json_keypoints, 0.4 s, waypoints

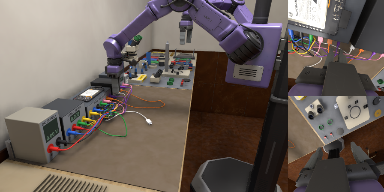R 447 -142 260, 0 0 -100, 0 -100 0, 94. L 569 389 82, 0 0 -100, 37 -93 0, 17. Base. Camera -35 1086 412, 50 -78 -37, -84 -54 0
{"right": {"points": [447.2, -142.7, 380.2, 447.0, -85.6, 260.4, 446.8, -199.2, 260.0]}, "left": {"points": [568.8, 388.9, 202.5, 576.1, 371.5, 82.5, 562.3, 406.2, 82.4]}, "base": [0.0, 0.0, 0.000]}

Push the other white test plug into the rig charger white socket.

{"right": {"points": [447.1, -142.6, 380.2, 447.0, -85.4, 260.4, 446.8, -199.0, 260.0]}, "left": {"points": [498.0, 406.9, 207.9, 518.8, 394.4, 87.8, 476.5, 419.8, 88.0]}}
